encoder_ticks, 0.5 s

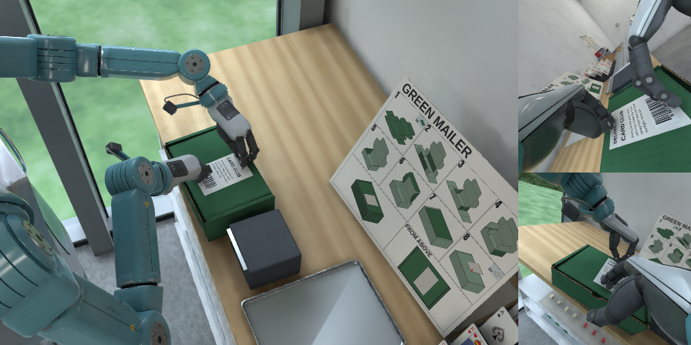R joints 19 14 -53 115 -9 -80 73, 403 1 910, 9 33 -94, 99 -16 4, 55, tips 15 12 124, 21 82 126, 4 81 125. L joints 59 8 -63 46 104 -52 -74, 541 -33 911, 4 -31 -95, -11 94 -31, 0, tips 15 -44 123, 22 -51 126, 4 -49 125. Torso joints 391. Base. Camera 70 -698 1908, 38 49 -79, 79 -62 -1
2261,2202,1441,3352,1949,1142,2877,55,15,12,124,21,82,126,4,81,125,2719,2141,1331,2577,3236,1459,1206,0,15,-44,123,22,-51,126,4,-49,125,391,0,0,2048

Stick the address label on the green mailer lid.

2265,2319,1460,3467,1962,1174,2850,63,15,8,124,21,86,126,4,86,125,2746,2260,1289,2756,3220,1466,1343,0,16,-45,122,21,-49,124,4,-52,125,391,0,0,2048
